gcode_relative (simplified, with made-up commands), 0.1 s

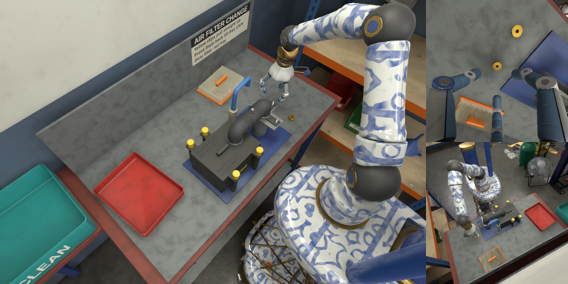R 482 -262 935, 0 0 -100, -7 100 0, 62, tips 0 -40 147, 33 19 147, -33 19 146. Base. Camera 160 459 1725, 36 -39 -85, -73 -69 1

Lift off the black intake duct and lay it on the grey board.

G91 G1 X-0.1 Y1.4 Z22.0 A0.0 B0.0 C0.0 S72.0
